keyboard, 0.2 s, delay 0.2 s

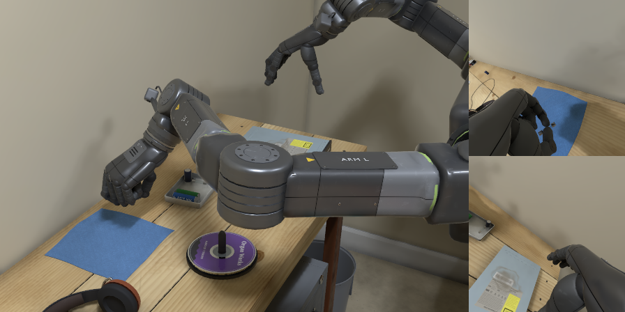R 134 484 1237, 0 100 0, -89 0 46, 96, tips 15 -12 123, 21 106 124, 4 106 125, -13 107 122, -28 104 102. L -191 614 953, -4 100 8, 87 0 49, 0, tips 18 -36 106, 19 -52 108, 7 -45 65, -10 -42 58, -21 -41 52. Camera 664, 0 47 88, 100 -1 0

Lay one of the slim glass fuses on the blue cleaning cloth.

L> a3 f19 s4
